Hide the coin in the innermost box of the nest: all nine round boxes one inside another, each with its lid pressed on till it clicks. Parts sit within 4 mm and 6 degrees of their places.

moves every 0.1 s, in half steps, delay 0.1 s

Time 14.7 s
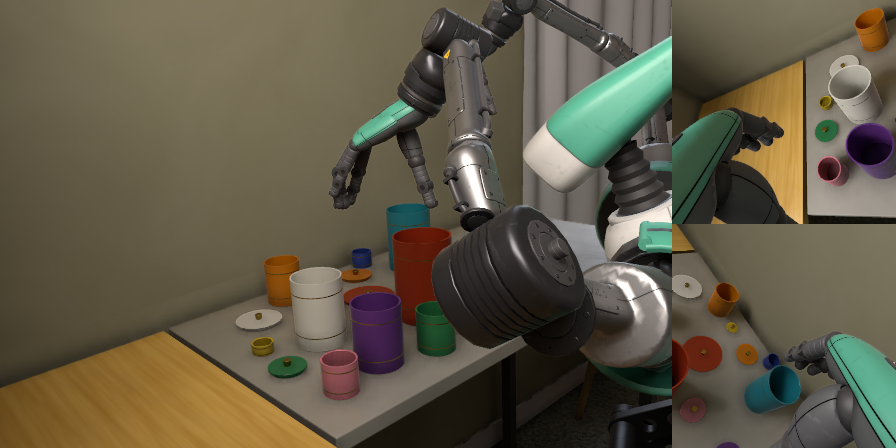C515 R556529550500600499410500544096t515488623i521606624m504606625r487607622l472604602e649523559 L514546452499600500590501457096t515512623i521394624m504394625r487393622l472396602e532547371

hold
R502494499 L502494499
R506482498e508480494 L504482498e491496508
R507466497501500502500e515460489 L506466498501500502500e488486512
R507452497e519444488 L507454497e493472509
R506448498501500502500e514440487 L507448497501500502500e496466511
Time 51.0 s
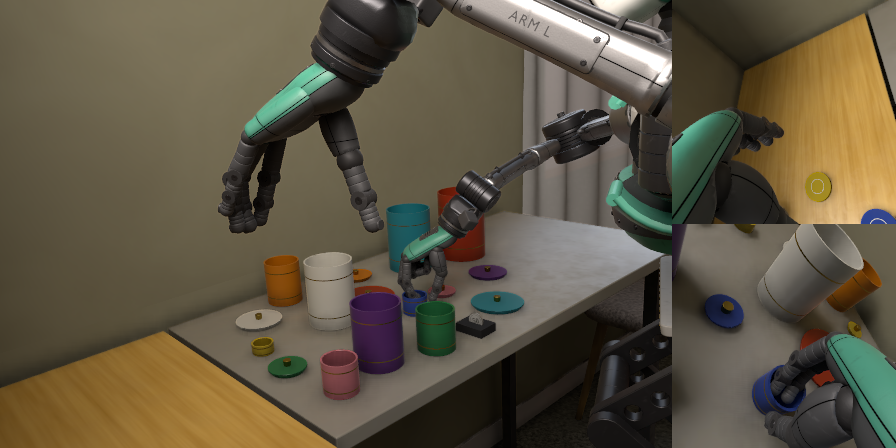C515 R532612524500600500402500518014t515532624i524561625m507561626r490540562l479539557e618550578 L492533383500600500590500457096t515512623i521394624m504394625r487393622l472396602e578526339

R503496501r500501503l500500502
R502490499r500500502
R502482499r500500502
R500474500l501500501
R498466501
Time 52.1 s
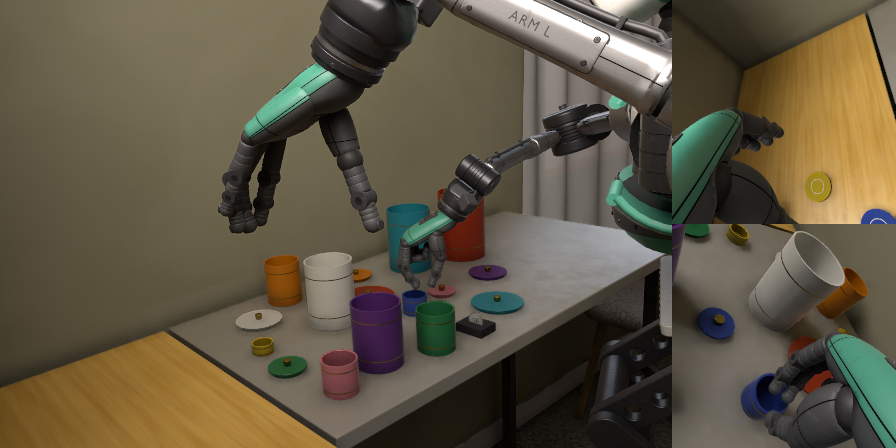C515 R532605524500600500402500518014t515532624i524561625m507561626r490540566l479539559e618546579 L492533383500600500590500457096t515512623i521394624m504394625r487393622l472396602e578526339

R502478499500492500500t500494500
R506468493500484500500
R511466489500476500500
R515466485500470500500
R519468479500466500500
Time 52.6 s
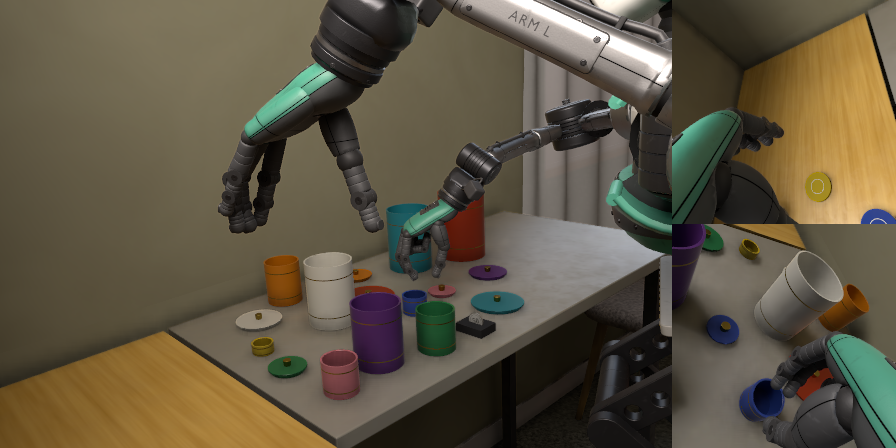C515 R533598523500600500400500504025t515527624i524567625m507567626r490540566l479539559e621543580 L492533382500600500590500457096t515512623i521394624m504394625r487393622l472396602e578526339

R525472472500464500500
R532476467500466500500
R540486457500466500500
R545496448499466498500e508492503
R544512444499464498500e503498503
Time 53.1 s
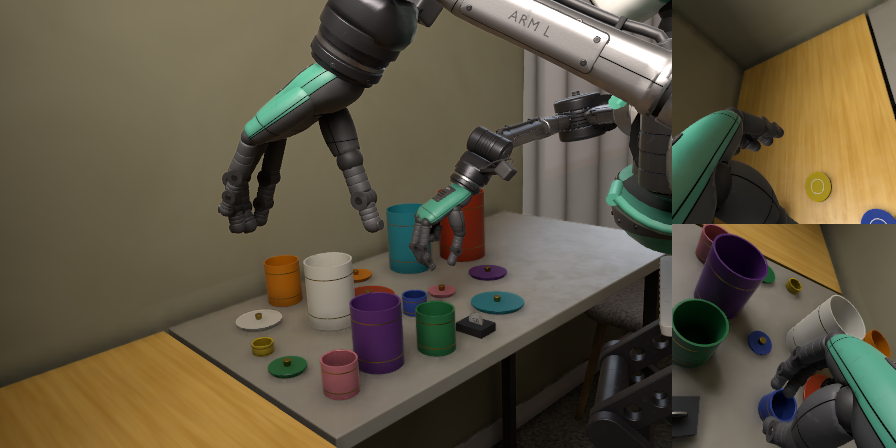C515 R541592513499600501404500472026t515526624i524567625m507567626r490540566l479539559e625540582 L492533383500600500590500457096t515512623i521394624m504394625r487393622l472396602e578526339

R538526447500464500500e497508499
R531542454500466500500e494518496
R523548462499470498500e491520495
R514546477499478498500e492514497
R506534489498486501500e497512497
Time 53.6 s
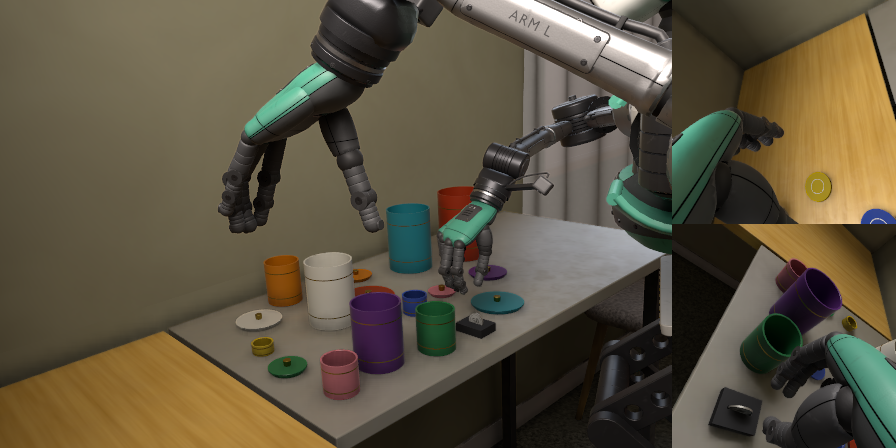C515 R550601501500600500417501445026t515526624i524567625m507567626r490540566l479539559e623544581 L492533383500600500590500457096t515512623i521394624m504394625r487393622l472396602e578526339

R501518497
R500506500500498500500
hold
hold
R500514500500490500500t500503500i500497500m500496500
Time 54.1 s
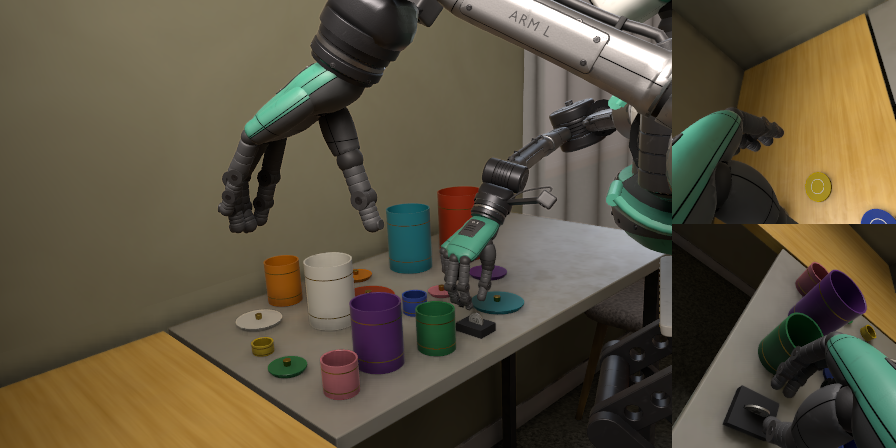C515 R550605500500600500419500441026t515526624i524567625m507567626r490540566l479539559e623545580 L492533383500600500590500457096t515512623i521394624m504394625r487393622l472396602e578526339

R501528497500480500500t500505500i500495500m500494500
R501530497500484500500t500505500i500495500m500494500
R500526500t500504500i500495500m500494500
R501520502t500504500i500495500m500494500
R500512500t500504500i500495500m500494499
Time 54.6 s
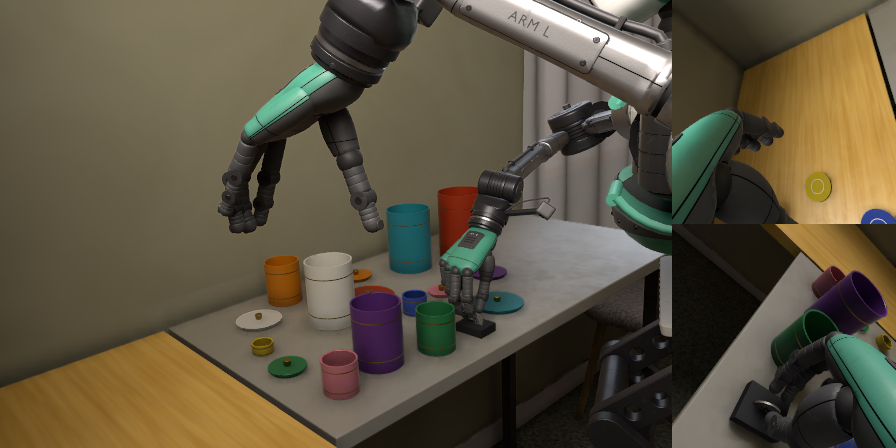C515 R550612500500600500426500433012t515532624i524560625m507559626r490540566l479539559e622547580 L492533383500600500590500457096t515512623i521394624m504394625r487393622l472396602e578526339

Rt500504500i500495500m500494499
Rt500504500i500495500m500495500
Rt500504500i500494500
Rt500505500
Rt500503499i499499499m499498499
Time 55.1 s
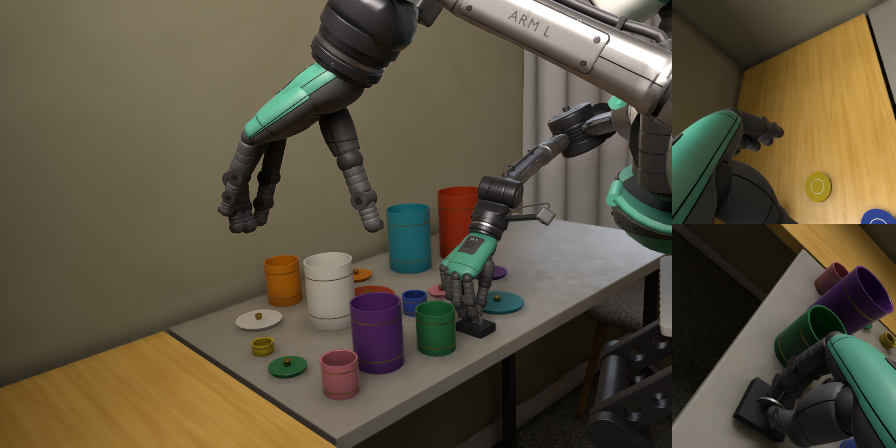C515 R550613500500600500426500433000t515537625i524553626m507552626r490540566l479539559e622547580 L492533383500600500590500457096t515512623i521394624m504394625r487393622l472396602e578526339

Rt501507497i499498498m499496497r500500498l500500499
R500496500t501511495i498496497m499494496r500500497l500500497
R502490499t501510496r500500497
R502480499m500495498r500500497l501500498
R500468500i499495499r500500497l501501498
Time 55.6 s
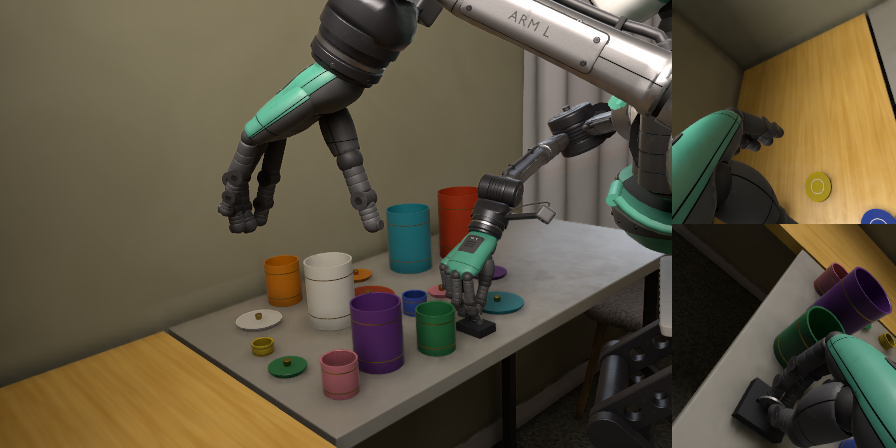C515 R551611500500600500426500433000t515539624i523553625m506551625r490540563l479540557e622546580 L492533383500600500590500457096t515512623i521394624m504394625r487393622l472396602e578526339

R497446497r500500497l501501498
R495428493
R489416485r500501497l500500498e478462501
R483414481
R487422484r500501497l500500498
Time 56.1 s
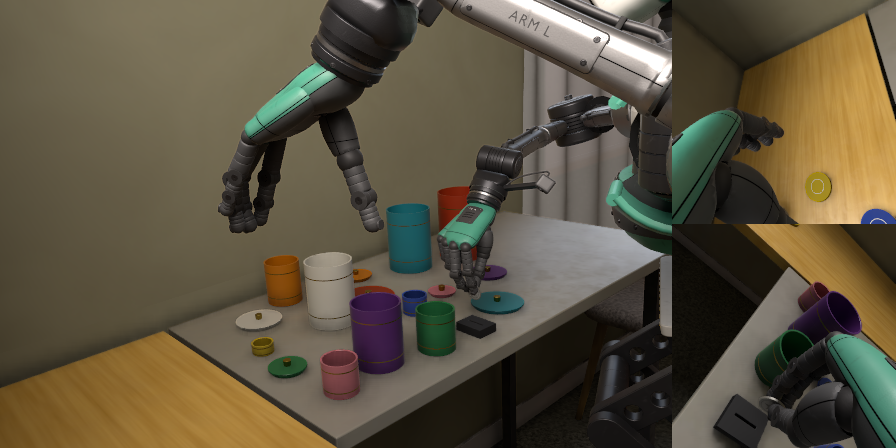C515 R549594498500600500425500433000t515539624i523552625m507551625r490541559l479540553e619539580 L492533383500600500590500457096t515512623i521394624m504394625r487393622l472396602e578526339

R495438493
R508460508
R516478517t500510497r499501499l500501499
R517498519
R512512512
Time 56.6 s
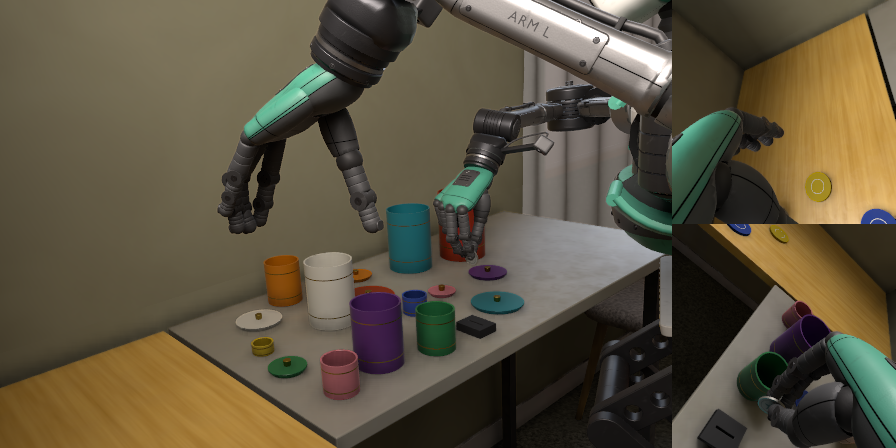C515 R549582499500600500425500433000t515539624i523552625m507551625r490542556l479541551e621535581 L492533383500600500590500457096t515512623i521394624m504394625r487393622l472396602e578526339

R507512506
hold
hold
hold
B502504500
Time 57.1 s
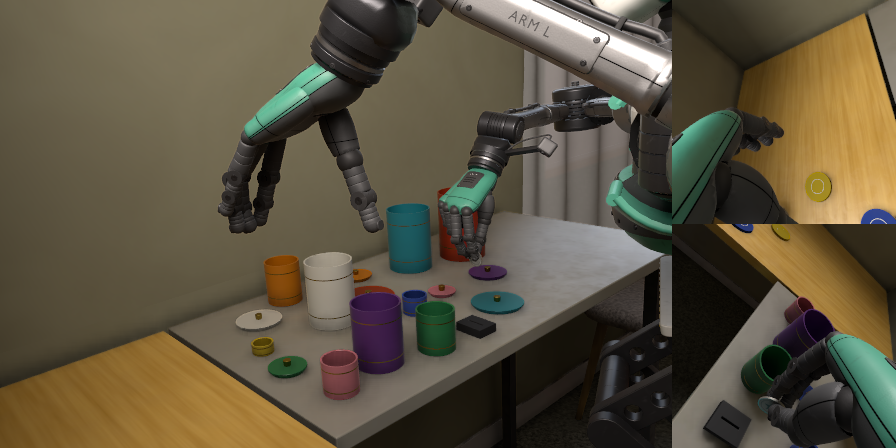C515 R551584500500600500426500433000t515539624i523552625m507551625r490542556l478542551e623536582 L492533382500600500590500457096t515512623i521394624m504394625r487393622l472396602e578526339

B508514499
B515528498
R491502495 B520540497
B523546497
B522544497
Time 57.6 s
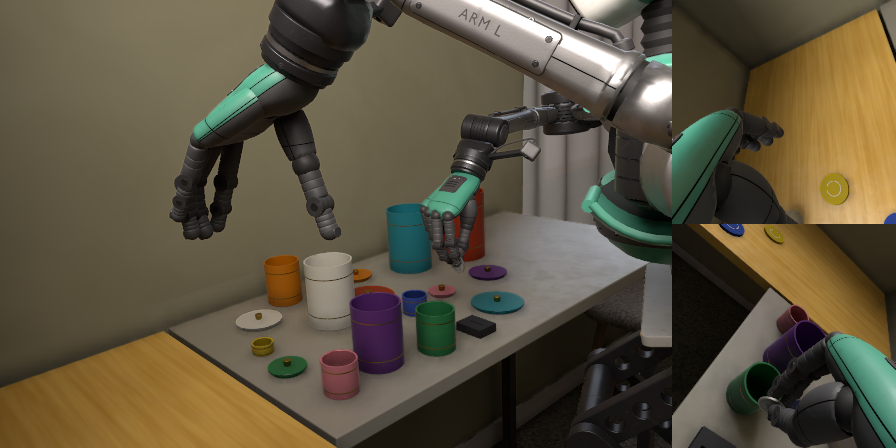C515 R537584490500600500425500434000t515539624i523552625m507551625r490542556l478542551e610536571 L478533373500600500590500456096t515512623i521394624m504394625r487393622l472396602e563526329

B518535498
B511521498
hold
hold
hold
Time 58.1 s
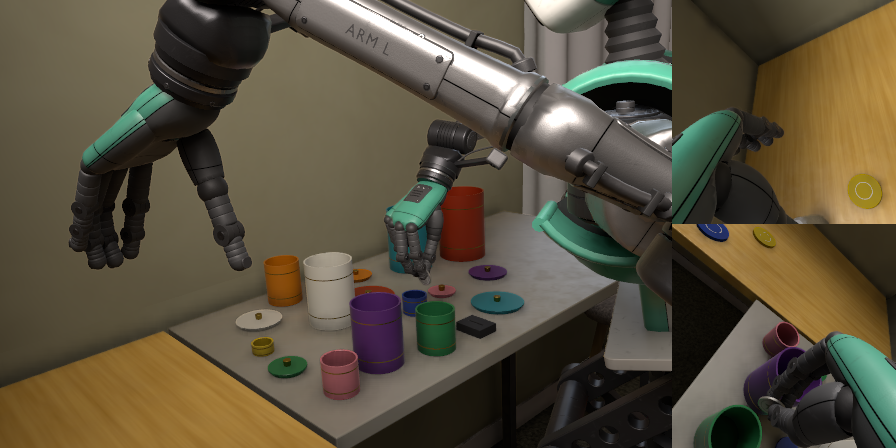C515 R528584484500600500425500434000t515539624i523552625m507551625r490542556l478542551e601536565 L468533367501600500589499455096t515512623i521394624m504394625r487393622l472396602e553526322

hold
hold
hold
hold
Ri500496498m499494497r500501500
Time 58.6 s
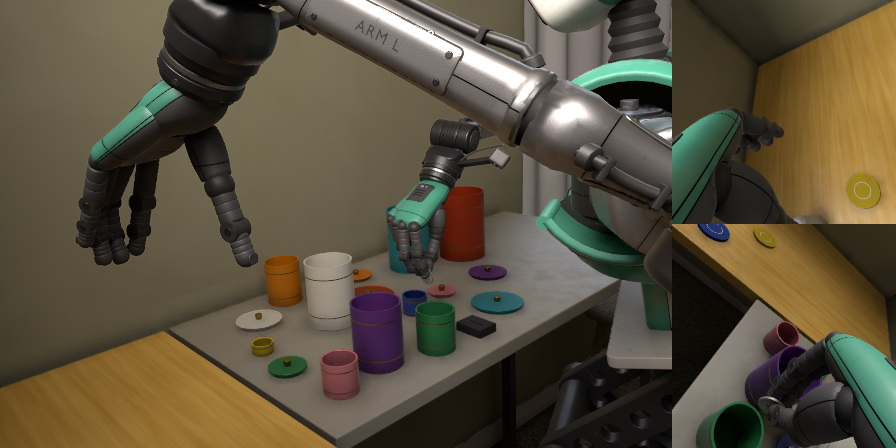C515 R528584484500600500425500434000t515539624i523552625m507551625r490542556l478542551e601536565 L468533367500600500590499455096t515512623i521394624m504394625r487393622l472396602e554526322

hold
hold
R492488501499504503500
R480476504496508506500
R457468512493514509500
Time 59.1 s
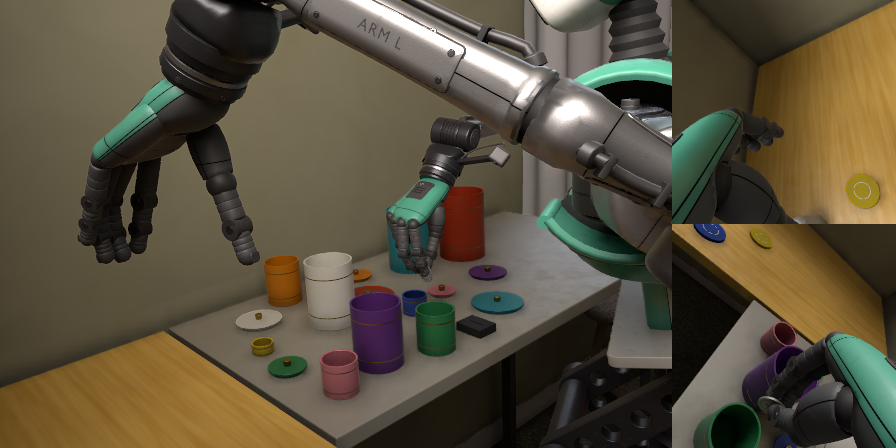C515 R526582484498600499423498436000t515539624i524552625m507551625r490543556l478542551e601535565 L468533367500600500590500455096t515512623i521394624m504394625r487393622l472396602e554526322

R435470515489518511500
R416484516488520514500
R407500516488520518500
R405514517489522520500e472522490
R405524517488522523500e470526487
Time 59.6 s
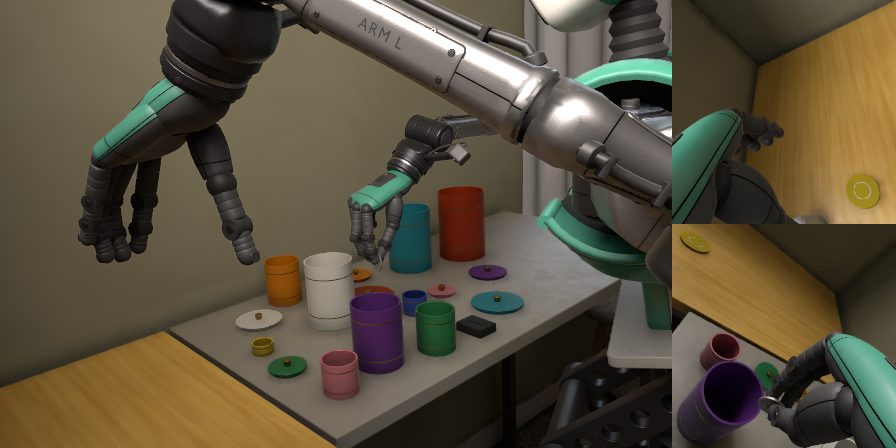C515 R504579488484598491414481452000t515539624i524552625m507551625r490543556l478542551e595538563 L468533367500600500590500455096t515512623i521394624m504394625r487393622l472396602e554526322

R406532514491522524500
R410536513492522523500i499497499
R410540513492524521500
R410544513493526518500
R413552511497530514500
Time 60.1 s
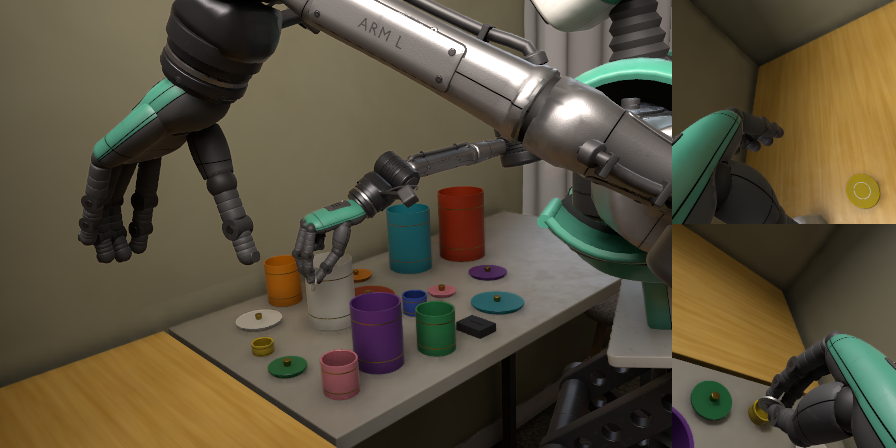C515 R478589492464593489411463473000t515539624i524553625m507551625r490543556l478542551e585550556 L468533367500600500590500455096t515512623i521394624m504394625r487393622l472396602e554526322

R417556509499532513500
R423558507500532511500
R433558507499530509500e463554444
R456548504501524506500
R478538501502516504500
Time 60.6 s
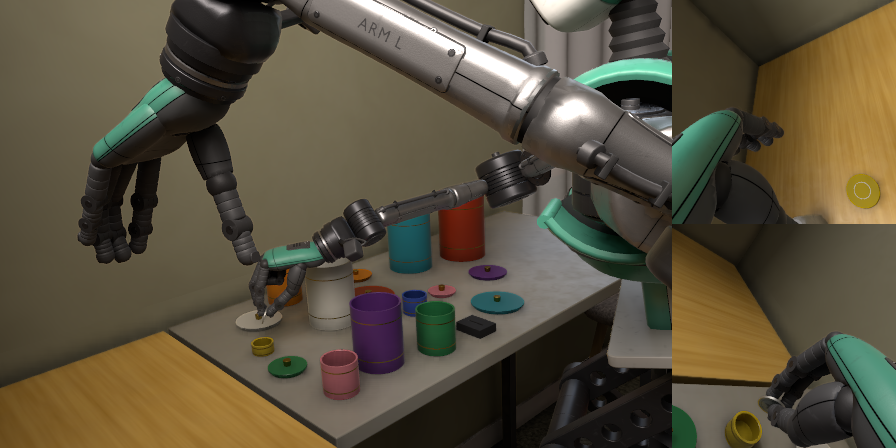C515 R460603494456590498410456497000t515539624i524553625m507551625r490543556l478542551e575565542 L468533367500600500590499455096t515512623i521394624m504394625r487393622l472396602e554526322

R492520501
hold
hold
hold
R500512500
R500524500
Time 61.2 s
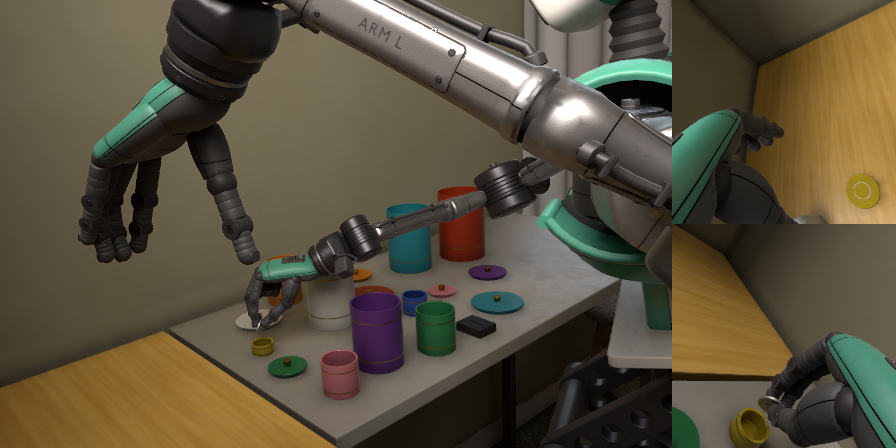C515 R458606494455589500411455500000t515539624i524553625m507551625r490543556l478542551e574567540 L468533367500600500590500455096t515512623i521394624m504394625r487393622l472396602e554526322

R500526500
R500522500498502501500
R500516500
R498512501
R498508501
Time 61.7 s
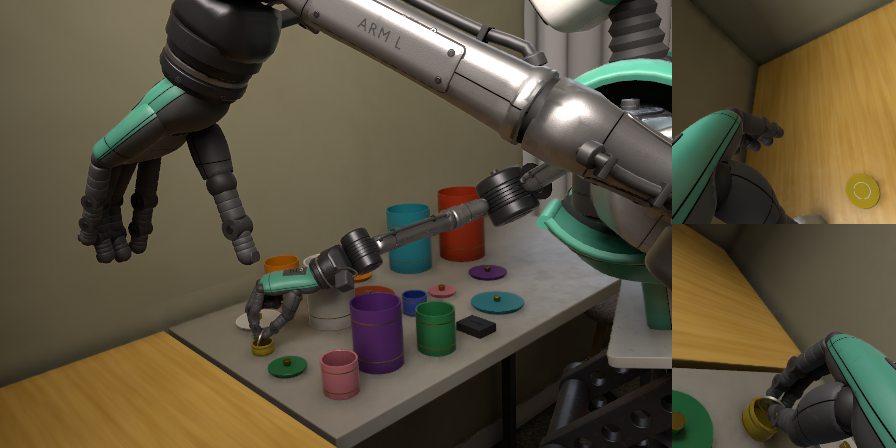C515 R458612494455589500411455501000t515539624i524553625m507551625r490543556l478542551e575570538 L468533367500600500590500455096t515512623i521394624m504394625r487393622l472396602e554526322

R498506501
hold
hold
R500500500
hold
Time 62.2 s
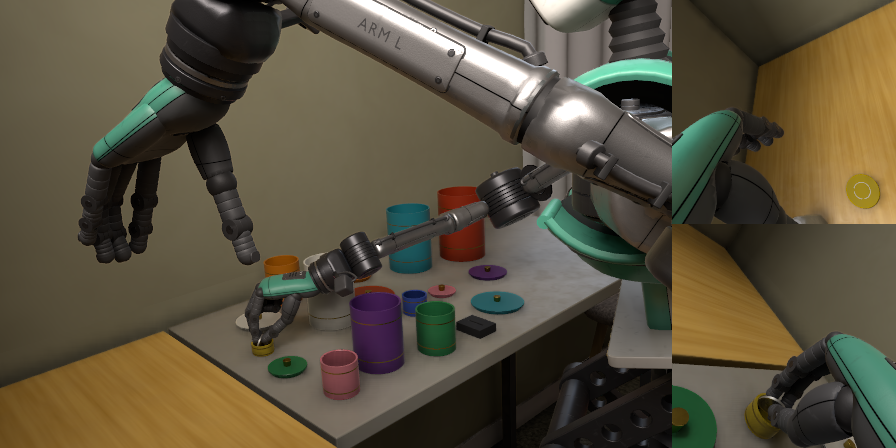C515 R458613494455589500411455501000t515539624i524553625m507551625r490543556l478542551e575571538 L468533367500600500590500455096t515512623i521394624m504394625r487393622l472396602e554526322

Rt499507498i499497499m499495498
R497498499t500502499i500499499m500498499
R496496500t500499500i500501500m500501500
R496494500t500499500i500502500m500502500
R498492501t500499500i500502500m500502500
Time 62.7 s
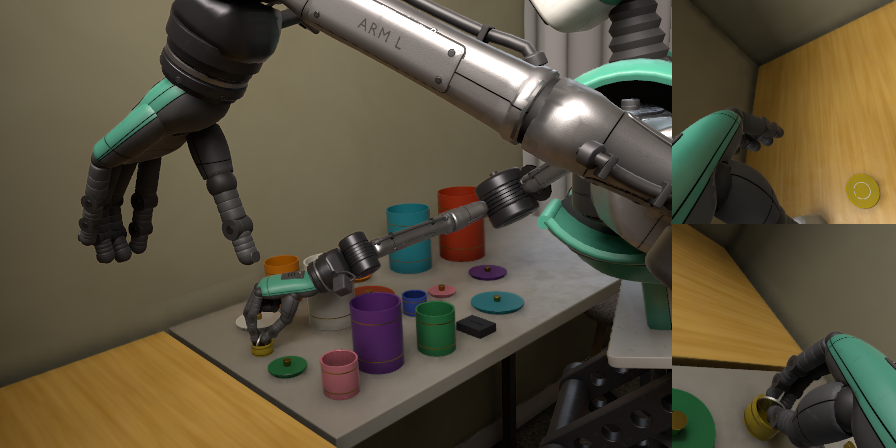C515 R457613494455589500411455501001t515537624i524554625m507552625r490543556l478542551e574570538 L468533367500600500590500455096t515512623i521394624m504394625r487393622l472396602e554526322

R502488499t500498500i500503500m500502500
R504484500m500502500
R506478499i500502500m500505500r500499502l500499501
R509472501t500501500i500502500r500497504l501497503
R509466496500502496500t500501500r500498506l500498505
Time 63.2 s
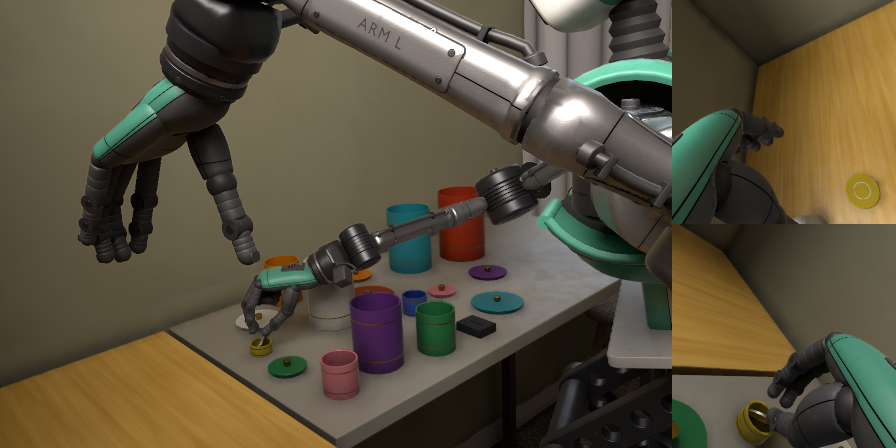C515 R458608494455589500411455501007t515535624i524557625m507557625r490541558l478540553e575569539 L468533367500600500590500455096t515512623i521394624m504394625r487393622l472396602e554526322

R509464492501504491500t500500501e488474507
R517456478500510485500t500499500l500500502e477470501
R524452470499516477500r500500502l501500502
R519450472498518470500r500500502
R504452485498518470500r500500502l501500502
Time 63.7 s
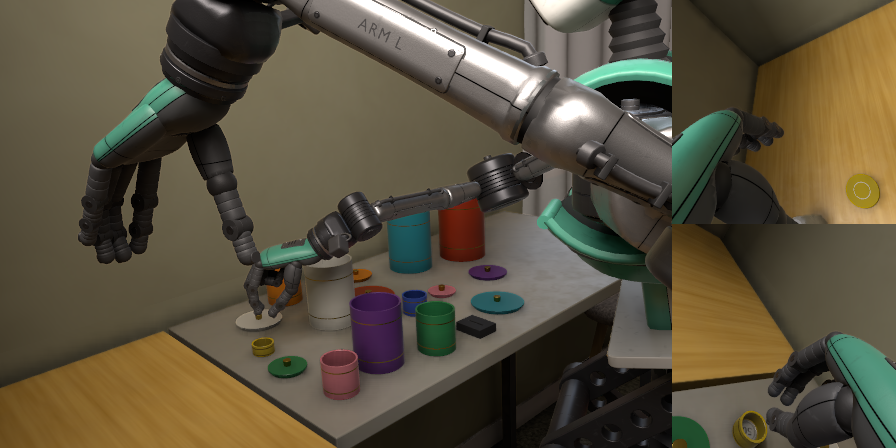C515 R463597489470595503405470511008t515535624i524558625m507558625r490540564l479539558e568562539 L468533367500600500590500455096t515512623i521394624m504394625r487393622l472396602e554526322

R486466502497516473500r500500502l500500502
R470482517495516474500r500500502
R465512524493516475500
R466536523494516476500
R477546517495512483500
